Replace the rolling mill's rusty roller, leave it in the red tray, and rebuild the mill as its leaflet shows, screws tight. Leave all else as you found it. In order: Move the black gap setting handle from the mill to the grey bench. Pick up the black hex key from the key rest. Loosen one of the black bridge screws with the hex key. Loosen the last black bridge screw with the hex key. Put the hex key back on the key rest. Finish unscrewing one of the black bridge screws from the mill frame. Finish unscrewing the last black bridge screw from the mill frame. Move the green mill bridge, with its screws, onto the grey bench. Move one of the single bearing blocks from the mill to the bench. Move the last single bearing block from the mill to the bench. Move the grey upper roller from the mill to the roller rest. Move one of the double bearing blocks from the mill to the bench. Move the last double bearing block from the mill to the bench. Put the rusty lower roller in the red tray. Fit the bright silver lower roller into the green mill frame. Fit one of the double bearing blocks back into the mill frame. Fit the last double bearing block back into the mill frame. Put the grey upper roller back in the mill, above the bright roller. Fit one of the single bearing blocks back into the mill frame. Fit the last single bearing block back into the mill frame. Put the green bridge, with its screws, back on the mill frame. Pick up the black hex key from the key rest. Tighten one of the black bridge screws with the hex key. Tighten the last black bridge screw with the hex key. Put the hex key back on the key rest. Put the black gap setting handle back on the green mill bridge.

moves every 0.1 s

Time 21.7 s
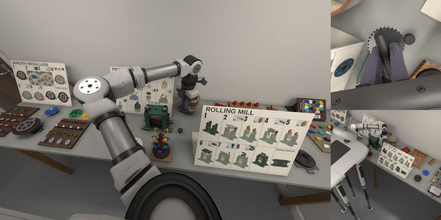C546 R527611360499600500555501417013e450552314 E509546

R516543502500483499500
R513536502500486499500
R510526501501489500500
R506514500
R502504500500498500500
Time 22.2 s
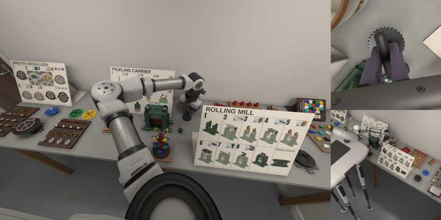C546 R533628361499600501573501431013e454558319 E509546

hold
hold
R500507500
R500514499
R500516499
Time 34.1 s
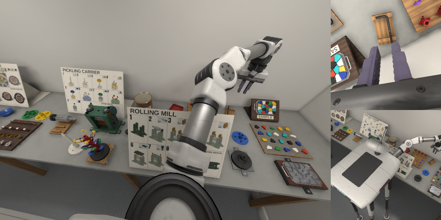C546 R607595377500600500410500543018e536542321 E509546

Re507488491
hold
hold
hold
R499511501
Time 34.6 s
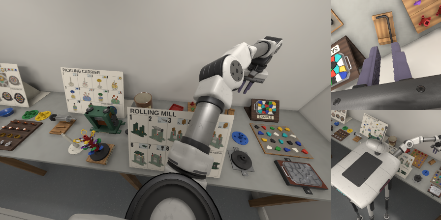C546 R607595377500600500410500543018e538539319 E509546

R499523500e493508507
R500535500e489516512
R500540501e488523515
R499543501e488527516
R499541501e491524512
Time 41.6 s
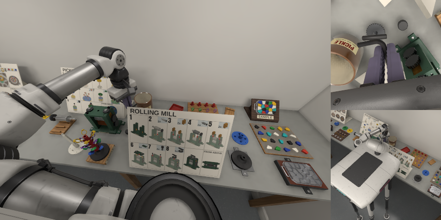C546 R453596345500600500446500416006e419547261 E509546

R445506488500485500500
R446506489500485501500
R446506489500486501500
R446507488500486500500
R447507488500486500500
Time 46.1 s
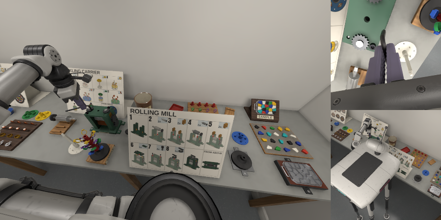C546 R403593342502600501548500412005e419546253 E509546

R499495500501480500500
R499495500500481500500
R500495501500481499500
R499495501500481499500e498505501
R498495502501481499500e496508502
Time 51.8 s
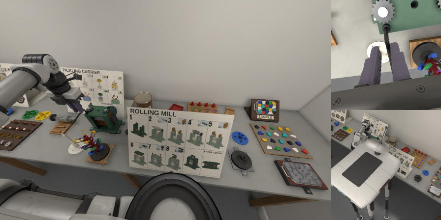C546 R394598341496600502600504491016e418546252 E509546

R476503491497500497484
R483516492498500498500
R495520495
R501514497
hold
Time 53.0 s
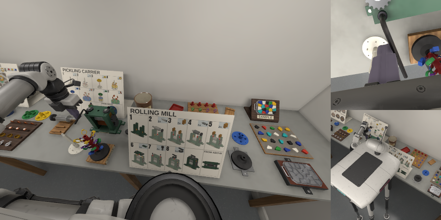C546 R396604336499600500599501489000e417549248 E509546

R544500513500504500500
R535501532500504500500
R519500544500504499500
R497500547500504499500
R477501541500504500500
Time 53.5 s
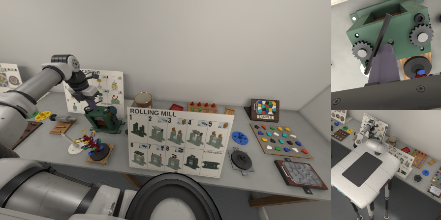C546 R405604354500600500598500482000e419549262 E509546

R461501525500504500500
R453500506500504500500
R455500483501504500500
R465500466501504501500
R484499455500504501500
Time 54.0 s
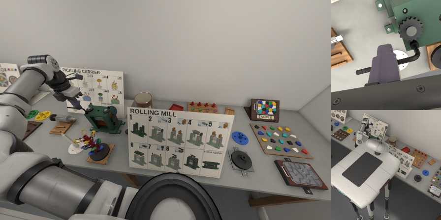C546 R386604351500600500597500476000e419553267 E509546

R505499453500504501500
R526499462500504500500
R541500476500504500500
R548500498499504500500
R545500518499504499500
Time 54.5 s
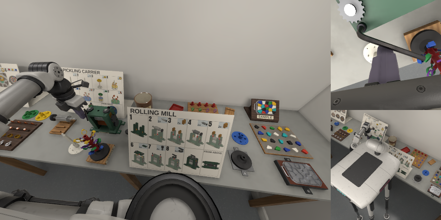C546 R402604338499600500595501468000e417549248 E509546

R531500537500504499500
R512501547500504499500
R490501546500504499500
R471500537500504500500
R457500518500504500500
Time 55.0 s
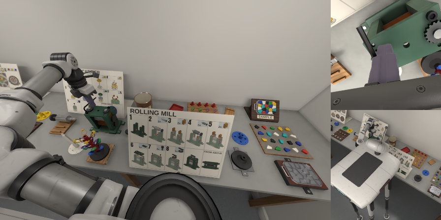C546 R400604358500600500592500461000e419551269 E509546

R452500499500504500500
R458501477501504501500
R471500461501504501500
R492499453500504501500
R512499454500504501500
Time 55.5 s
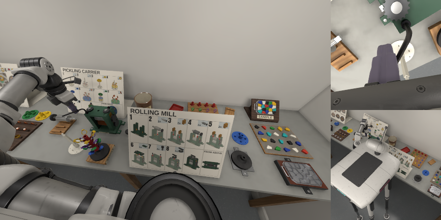C546 R385604345500600500589500455000e417553260 E509546

R532500467500504500500
R544499483500504500500
R547500506499504500500
R541500525499504499500
R525500541500504499500
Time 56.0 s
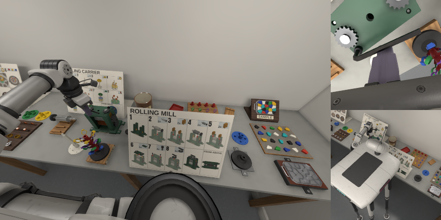C546 R407604343499600500585500447000e417549251 E509546

R506501547500504499500
R483501543500504499500
R466501532500504500500
R455501512500504500500
R453500492501504500500
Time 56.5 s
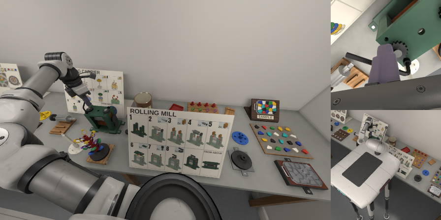C546 R393604358500600499581499441000e420553272 E509546

R461500471501504501500
R477499457500504501500
R500498453500504501500
R520499457500504500500
R537500472500504500500e500489460
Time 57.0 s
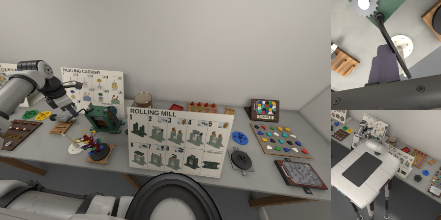C546 R391604337500600500576500436000e416552253 E509546

R546500490500504500500
R546500513500504500500
R536500531499504499500
R518500544499504499500
R498501548
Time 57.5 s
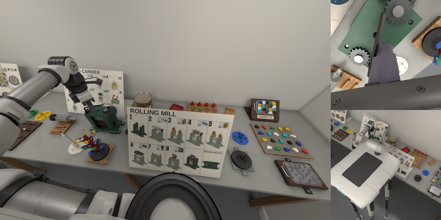C546 R407604350500600500572500430000e418549257 E509546

R477501540500501500500
R461501527
R453500505
R454500485501500500500
R465500471
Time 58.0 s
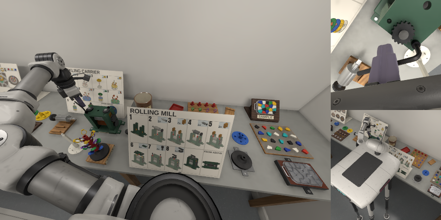C546 R387604354500600500571500430000e419554271 E509546

R480500467
R494499470
R501500475
R503500484
R502500493
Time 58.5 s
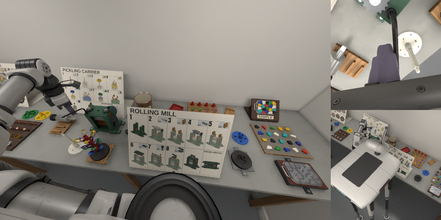C546 R385604342500600500571500430000e417553258 E509546

hold
R501500499
hold
hold
hold
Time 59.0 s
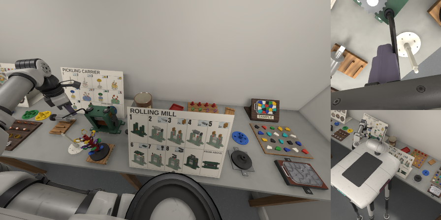C546 R385604341500600500571500430000e417553257 E509546

R498491503
R499481505
R505475504501500499500
R512475501502500498518
R518483498503500497500
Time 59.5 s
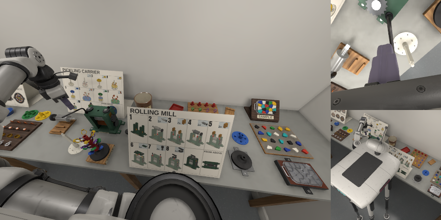C546 R388593343502600502571500430000e418549258 E509546

R522492498504500496500
R515498499
hold
hold
hold
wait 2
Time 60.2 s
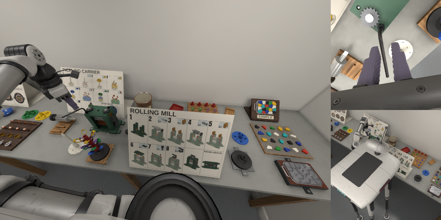C546 R393592342505600505571500430018e418548254 E509546

R498508502501505500500
R497516504501508499500
R497521503500506499500
R498520502500503500500
R500512501
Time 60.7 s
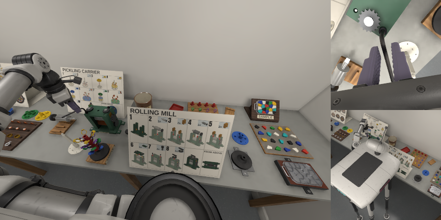C546 R392600343506600505565500424018e416553255 E509546

R500504500
hold
R500500500500500500482
hold
hold
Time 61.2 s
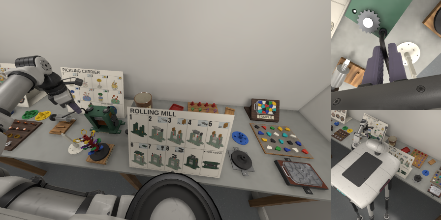C546 R392601344506600505565500424006e416553255 E509546

hold
hold
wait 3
R501499500497500503500
R501496501495500505500
R501491501496500504500
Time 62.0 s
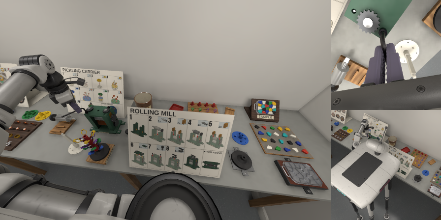C546 R392601344503600503565500424005e417551257 E509546

R503486501499501502500
R515487507500506501500
R528490513500511500500
R540493519500515500500
R544495521500517500500
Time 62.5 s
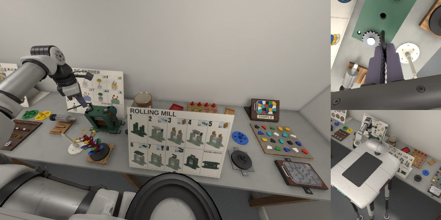C546 R403595349500600501554500416005e419548260 E509546

R537499518500515500500
R526502513500510499500
R514502507500505499500
R505501502
hold
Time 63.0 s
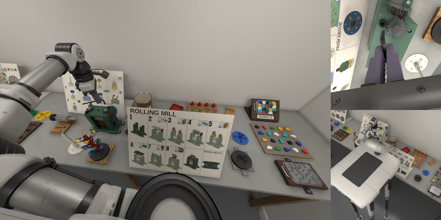C546 R415595355500600500539500408005e420548265 E509546

hold
hold
hold
R503505501500503501500
R506511502501505501500
R504513502
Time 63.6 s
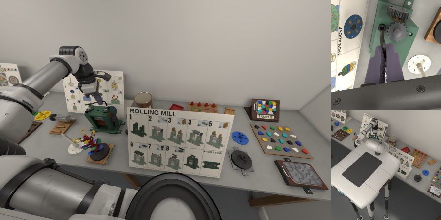C546 R416598355500600501535501406005e419549265 E509546

R499511501
R498509501
R499507500
hold
hold
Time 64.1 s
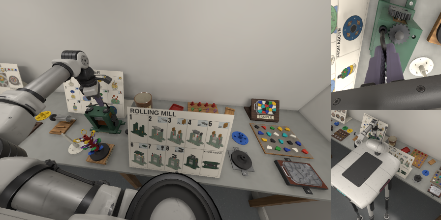C546 R416601355500600502535502407005e419551264 E509546

hold
R501502500
R502502500
R503502500
R502502501
hold
R501501500500497500500
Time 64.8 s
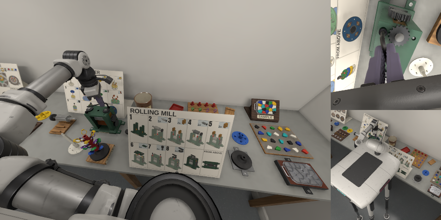C546 R416601356500600501535501406005e419551265 E509546

R500500500500494500500
R499500500500497500500
R498500501500502500500
R498500501500509500500
R499500502500512501500
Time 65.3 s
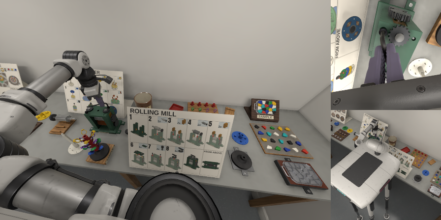C546 R416601356500600501534500406005e419551265 E509546

R499501500500504501500
R500502499500495500500
R500502499500494500500
R500503499
hold
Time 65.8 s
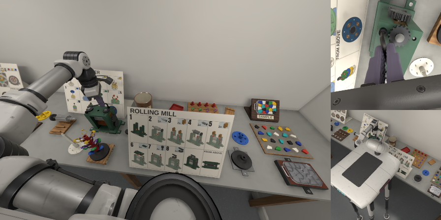C546 R416602356500600501535501406005e419551265 E509546

hold
hold
R500501500500500500511
hold
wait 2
R500500500
